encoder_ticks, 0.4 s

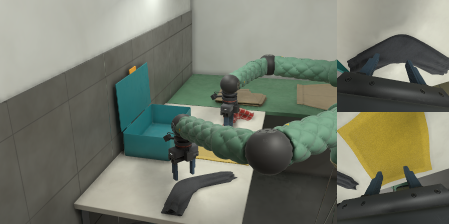R joints 85 28 -86 116 -94 93 -92, 626 41 121, 0 1 -100, 1 -100 -1, 54. L joints 111 71 -121 115 91 -77 13, 664 449 74, 0 0 -100, -49 -87 0, 68. Torso joints 599. Base. Camera 93 1622 855, 44 -82 -37, -88 -47 -3
3013,2362,1070,3371,981,3107,997,54,3307,2857,668,3357,3082,1177,2194,68,599,0,0,2048

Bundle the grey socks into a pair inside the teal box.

3017,2427,1083,3383,993,3117,1058,56,3293,2827,681,3365,3081,1188,2360,68,599,0,0,2048
